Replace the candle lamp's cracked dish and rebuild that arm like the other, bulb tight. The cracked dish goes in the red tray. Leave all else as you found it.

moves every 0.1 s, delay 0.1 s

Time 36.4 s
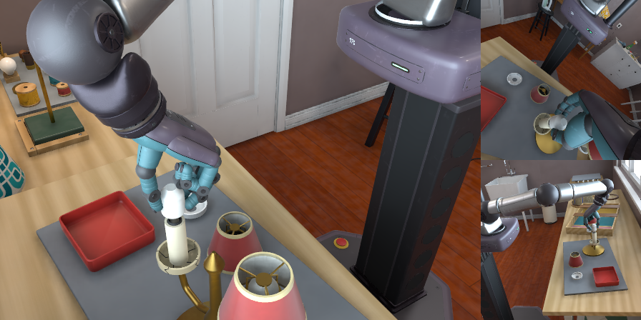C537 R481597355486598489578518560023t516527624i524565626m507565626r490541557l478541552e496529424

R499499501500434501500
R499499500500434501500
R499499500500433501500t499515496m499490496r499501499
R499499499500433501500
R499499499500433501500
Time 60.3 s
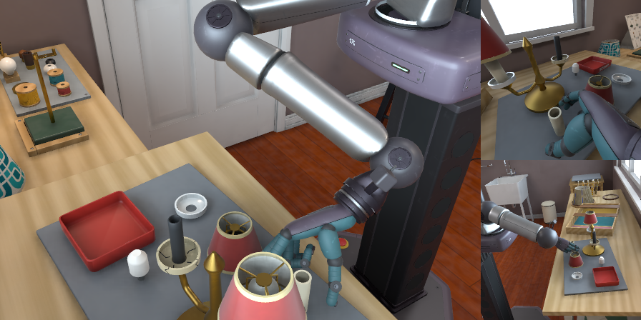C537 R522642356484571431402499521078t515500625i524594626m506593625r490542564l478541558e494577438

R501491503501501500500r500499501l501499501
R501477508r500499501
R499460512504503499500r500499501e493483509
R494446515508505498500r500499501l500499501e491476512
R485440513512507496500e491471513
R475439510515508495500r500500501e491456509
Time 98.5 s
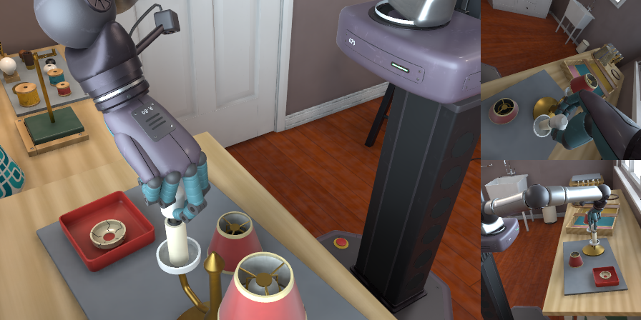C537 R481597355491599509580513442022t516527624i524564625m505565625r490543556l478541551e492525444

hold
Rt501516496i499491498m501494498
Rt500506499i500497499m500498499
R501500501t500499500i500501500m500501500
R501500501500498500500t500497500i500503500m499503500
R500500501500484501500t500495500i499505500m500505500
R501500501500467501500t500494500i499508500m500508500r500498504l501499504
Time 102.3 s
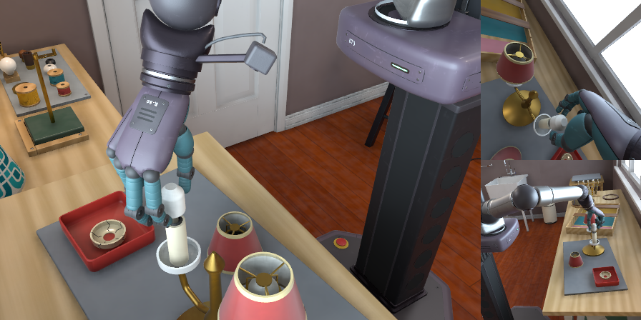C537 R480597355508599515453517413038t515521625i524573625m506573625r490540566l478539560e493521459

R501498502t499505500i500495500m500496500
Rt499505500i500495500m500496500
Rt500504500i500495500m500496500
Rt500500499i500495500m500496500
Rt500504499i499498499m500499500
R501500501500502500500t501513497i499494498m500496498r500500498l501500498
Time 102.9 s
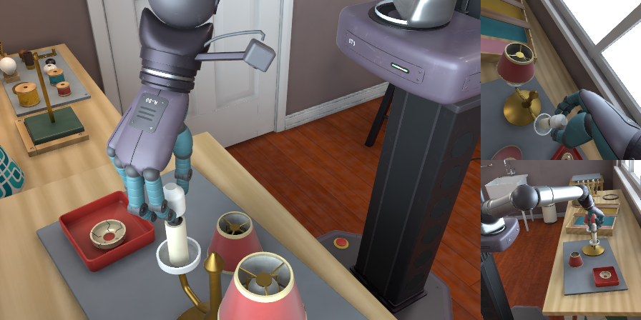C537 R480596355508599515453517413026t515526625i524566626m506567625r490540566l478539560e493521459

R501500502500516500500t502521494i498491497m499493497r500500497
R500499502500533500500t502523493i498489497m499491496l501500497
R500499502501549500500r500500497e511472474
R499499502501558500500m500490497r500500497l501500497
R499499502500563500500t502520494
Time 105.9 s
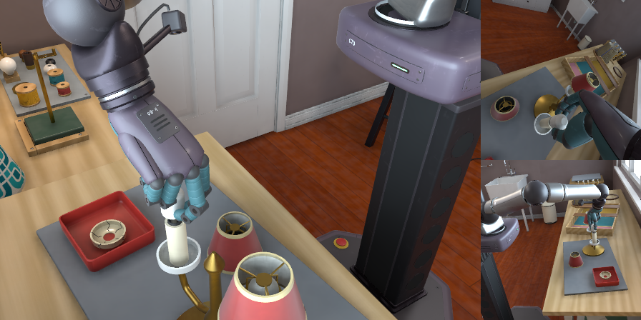C537 R480597355486599511579517441023t514529624i524566625m506567625r489542556l478541551e494521443

hold
R501498500t501511497i499494498m500495498
Rt500499500i500499500m500499500
Rt500498500i500502500m500502500
R501498501500497500500t500496500i500504500m500505500
R501498502500484500500t500493500i500507500m500508500r500499502l500499501
R501499502500468500500i500506500m500505500r501497503l501498505
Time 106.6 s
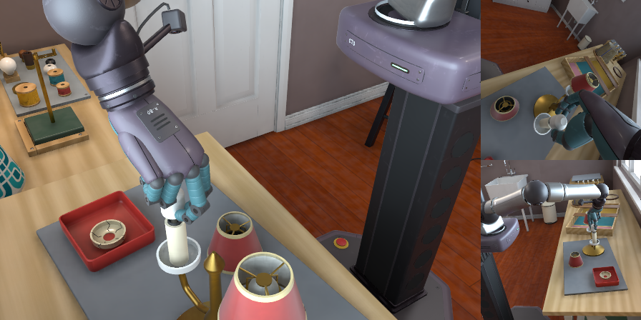C537 R481596355486598510580517443030t514525624i524569625m506570625r490542556l478541551e494521443

R501500502500451500500t500496500i500503500m500502500r500499506
R501500502500442500500r500499504
R501500502500437500500t501500500r500500503
R501499502500435500500r500500502l500500502
R501499503500435500500r500500502
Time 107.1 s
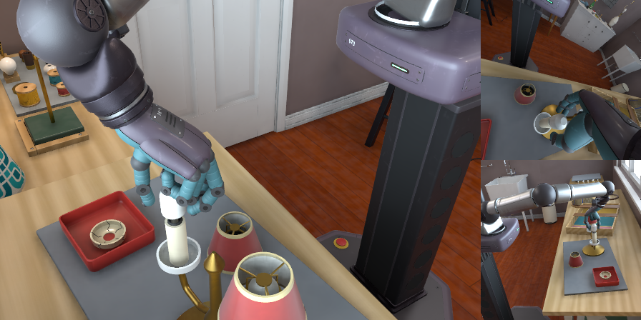C537 R480597355483598497598517514039t515520624i524573625m506574625r490540562l479539556e494527432

R500499503501435501500r500500502
R500499503501435501500r500500502l500500502
R499499502501435501500r500500502e512485483
R499499502501435500500r500500502
R499499502500435500500l501500501
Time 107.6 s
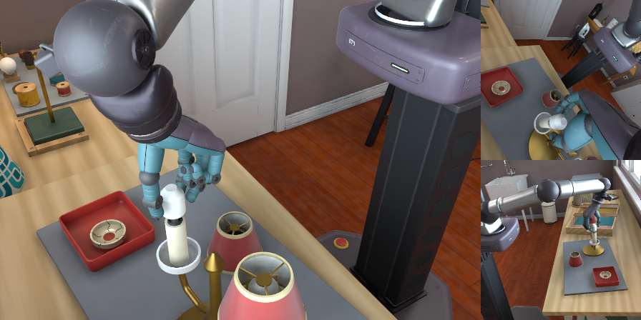C537 R480597355492598484544518588038t515520624i524573625m506574625r490540565l478539559e498527421

R499499501500435500500
R499499501500435500500
R499499501500435500500
R499499501500435500500
R500499501500435501500
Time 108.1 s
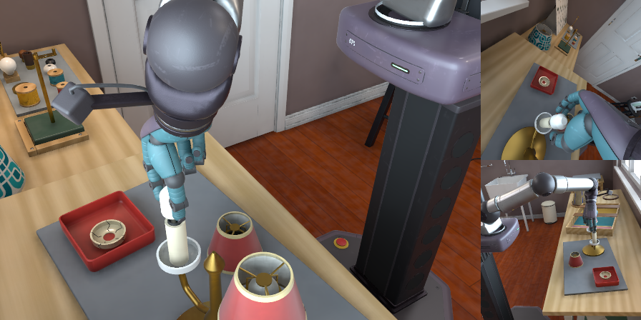C537 R480597355509598484452518586038t515520624i524573625m506574625r490540566l479539559e500518424

R500499500500435501500
R500499500500435501500
R500500500500435500500
R501499500500435500500
R501499500500436500500
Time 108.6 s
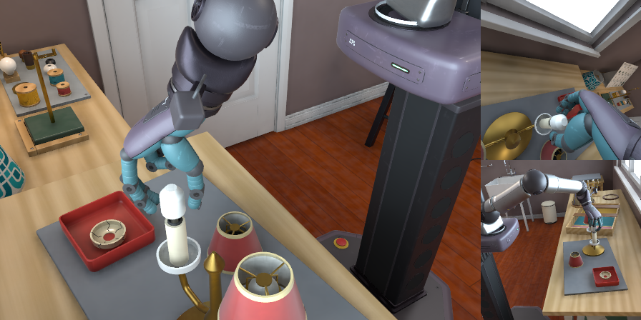C537 R480597355518598499402518508038t515520624i524573625m506574625r490540566l479539559e499512438

R501499500500436500500
R501500500499436500500e488522540
R501499500499440500500
R501499500499448500500
R500499500499466500500
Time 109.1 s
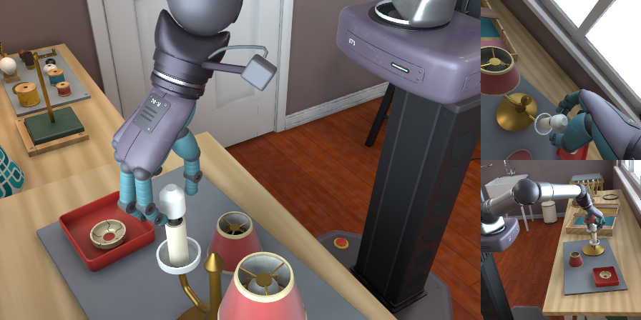C537 R481597355511598514436518426038t515520624i524573625m506574625r490540566l479539559e494517455

hold
hold
hold
hold
R501499501500500500500t500505500i500495500m500496500
R501499502
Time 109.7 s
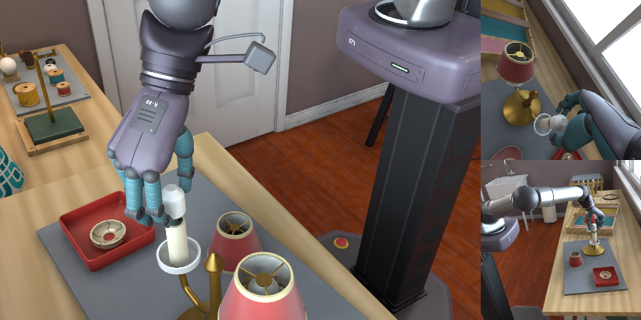C537 R480597355508599515453517413038t515520624i524573625m506573625r490540566l479539559e493522459

Rt500505500i500495500m500496500
R501500502t500505500i500495500m500496500
Rt500504500i500495500m500496500
R501500501t500504500i500499500m500496500
Rt500501499i499498499m499500500
Rt500509498i499494499m500497499r500500499l500500499
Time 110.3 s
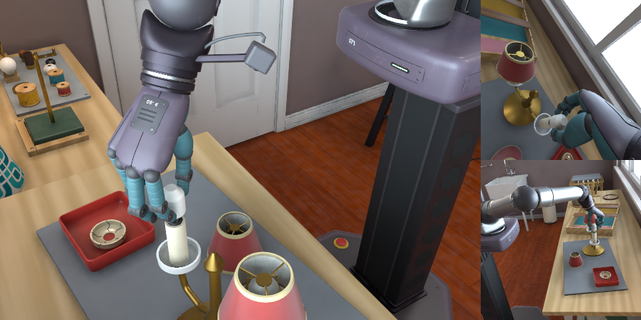C537 R480597355508599515453517413026t515526625i524567626m506567625r490540566l479539559e493522459

Rt501517495i499490497m500494497r500500497l500500497
Rt501519495i499489497m500492497l501500497
Rt502519494i498489497m500492497r500500497
Rm500492497r500500497l501501498
Rt502519494m500491497l500500498
Ri498489497r500500497l500500498
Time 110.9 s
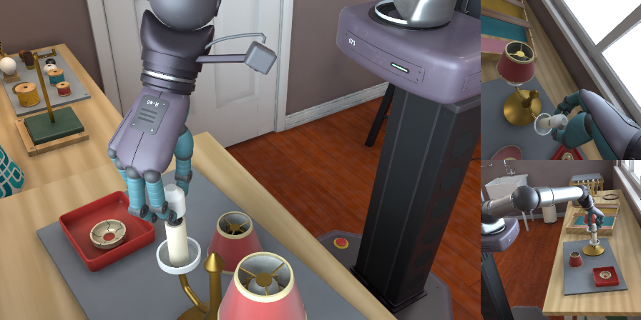C537 R481597355508599515453517413023t515528624i524566626m506567625r490540562l479539556e493522459

Rt502520494i498488497r500500497l500500498
Rl500501498
R501499501500503500500r500501497l500501498
R500499501500516500500e502493494
R500500502500532500500
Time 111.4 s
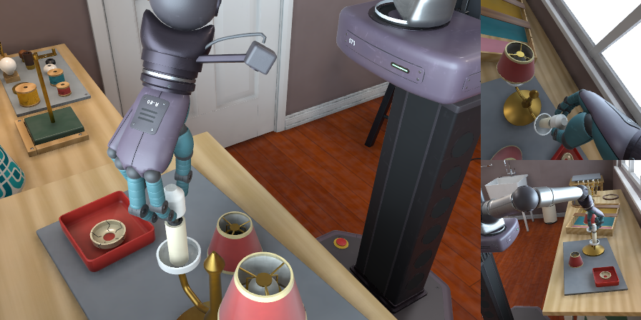C537 R481597355508599515453517413023t515528624i524566626m506567625r490540558l479540553e493522459

R500500502500548500500t502521493r500501499l500501499
R500500502501558500500
R500500502501564500500e511479460
R500500503500566500500r499501499l500501499
R500500503500566500500
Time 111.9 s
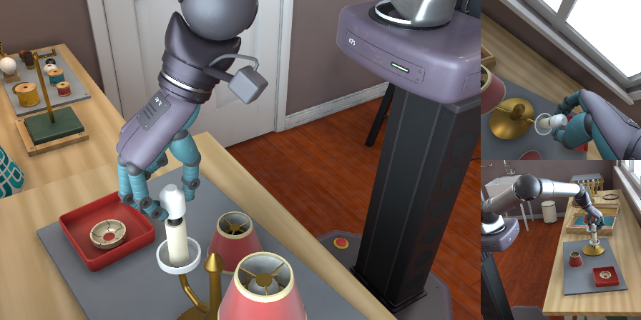C537 R481597355516598507409518462023t514528624i524565626m507567625r490541557l478541551e496513449

R501499503500565500500
R501499503500565500500
R502499503500565500500
R502499503500565499500e503517465
R502499503500565499500
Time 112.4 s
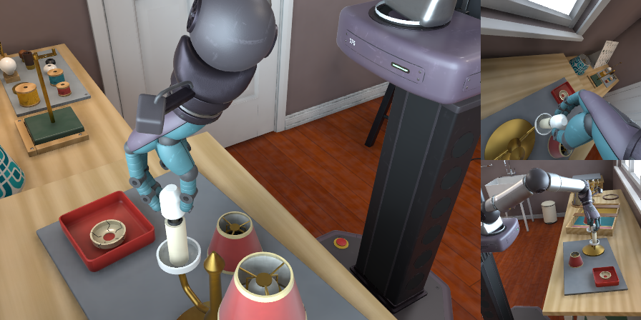C537 R480597355514598490417517554023t514528624i524565626m507567625r490542556l478542551e500512431

R503499502500565499500t504520493i498488496m499490496r500501500
R503499502500565500500
R503499502500565500500
R503499501500564500500
R502499501500564499500
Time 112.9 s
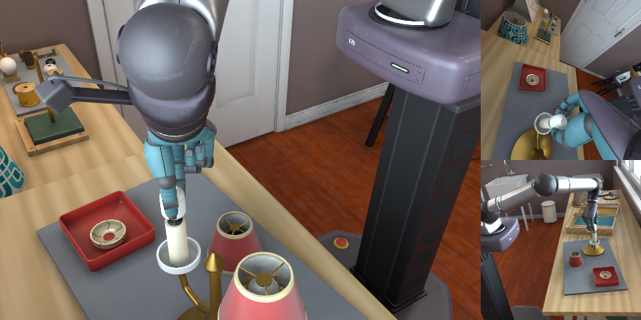C537 R480597355500598483498517598023t516528624i524565626m506566625r490543556l478542551e501520420

R502499501499564500500
R502499501499565500500
R502499500499565500500
R502499500499565500500t501521493m500492497
R501499500499565500500
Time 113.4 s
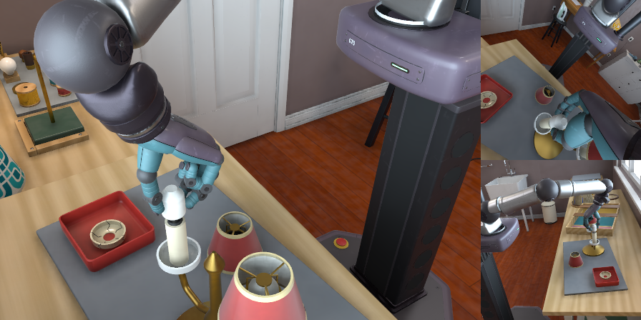C537 R481597355486598490580517557023t516528624i524565625m506566624r490543556l478542551e498525422

R501499500500565500500e490495537
R501499499500564500500e490497542
R500499499500560500500
R500499500499552500500e493498539
R500499500499535500500
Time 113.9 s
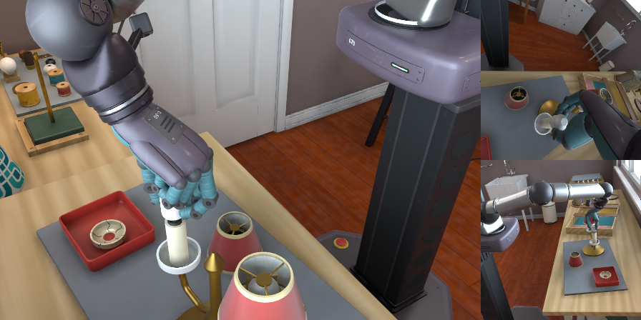C537 R481597355484598506593518468023t515528624i524565625m506566624r490543556l478542551e494524437

hold
hold
hold
hold
R501498501t501511498i499494499m500496499
Rt500499500i500499500m500499500
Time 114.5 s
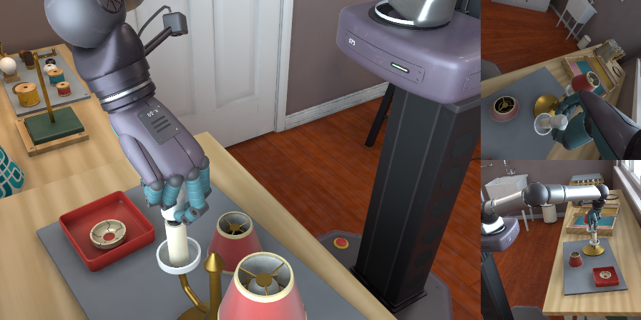C537 R481597355486599510579517441024t515527624i524565626m506566625r490543556l478542551e493523444

Rt500498500i500502500m500502500
R501498501500497500500t500496500i500504500m500504500
R501498501500484500500t500494500i500508500m500507500r500499502l500499501
R501499502500467500500r500498504l501497503
R501500502500451501500t500497500i500504499m500503500r500499503l501498506
R501500502500442500500r500499506l501499504
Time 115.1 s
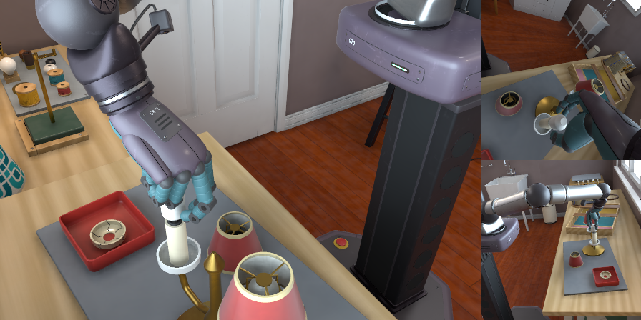C537 R481597355484599506590517461038t515521624i524573626m506573625r490541559l478540553e493525442

R501500502500437500500l500500503
R501500502501435500500r500499505l500500502
R501499503501435501500r500499503
R501499503501435501500r500500502l500500502
R500499503501435500500
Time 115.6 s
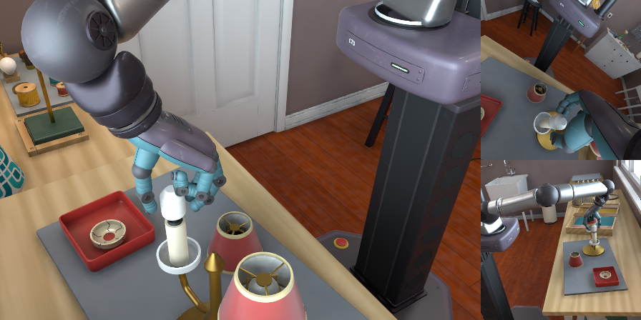C537 R481597355485598491585518550038t514520624i524573625m506574625r490540565l478540557e495530426

R499499502501435500500r500500501e512485483
R499499502501435500500l501500501
R499499502500435501500
R499499501500435500500
R499499501500435500500l500499501
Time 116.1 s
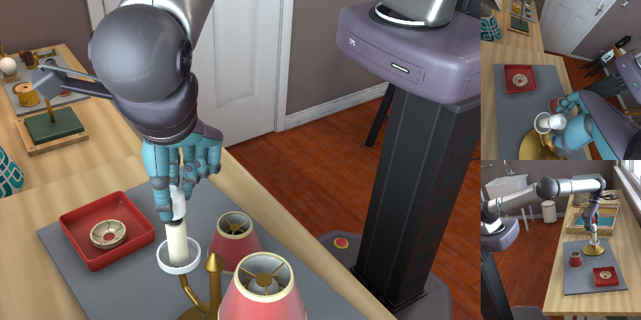C537 R481597355499598482507518598038t514520624i524573625m506574625r490540566l479540559e499524420

R499499501500435500500
R500499501500435500500
R500499500500435500500
R500499500500435501500
R500500500500435501500
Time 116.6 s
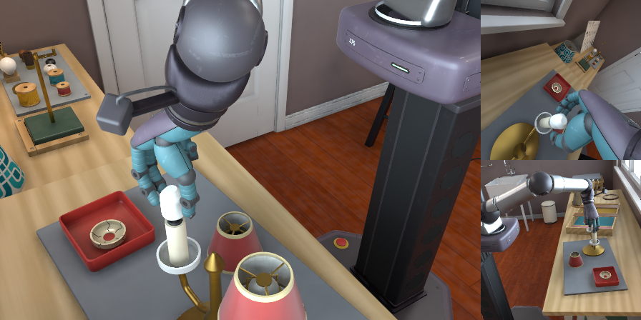C537 R481597355514598489423518561038t514520624i524573625m506574625r490540566l478539560e499516429

R500499500500435500500e492497541
R501499500500435500500
R501499500500436500500
R501500500499436500500
R501500500499436500500e489522540
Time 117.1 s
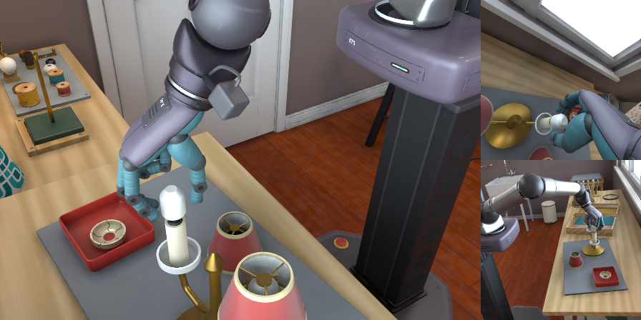C537 R481597355517598506406518470038t514520624i524573625m506574625r490540566l478539560e496514446

R501499501499440500500
R501499501499448500500
R500499501499466500500
hold
hold
